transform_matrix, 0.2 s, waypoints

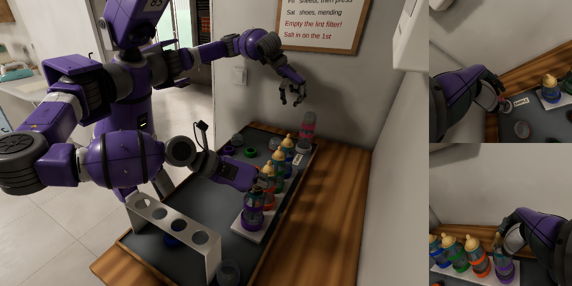R 567 -90 1076, 15 67 -73, 99 -9 12, 22, tips 15 29 124, 24 63 124, 6 68 126, -10 42 56. L 527 313 1144, 1 -1 -100, -98 -17 -1, 24, tips 15 -28 124, 24 -66 125, 6 -66 126, -10 -40 66. Base. Camera 733 -527 1477, -47 71 -53, 84 54 -2
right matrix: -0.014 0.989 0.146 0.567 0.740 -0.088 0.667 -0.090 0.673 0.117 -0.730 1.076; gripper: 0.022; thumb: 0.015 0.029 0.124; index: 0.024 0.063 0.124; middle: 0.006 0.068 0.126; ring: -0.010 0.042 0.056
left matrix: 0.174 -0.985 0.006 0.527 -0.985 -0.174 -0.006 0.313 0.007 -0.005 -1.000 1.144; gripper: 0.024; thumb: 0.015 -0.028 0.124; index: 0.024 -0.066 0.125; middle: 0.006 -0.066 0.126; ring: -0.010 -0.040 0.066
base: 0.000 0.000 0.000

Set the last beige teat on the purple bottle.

right matrix: -0.013 0.989 0.145 0.567 0.739 -0.088 0.668 -0.090 0.674 0.115 -0.730 1.068; gripper: 0.007; thumb: 0.014 0.038 0.122; index: 0.023 0.062 0.124; middle: 0.006 0.060 0.123
left thumb: 0.016 -0.027 0.124; middle: 0.006 -0.067 0.126; ring: -0.010 -0.041 0.066
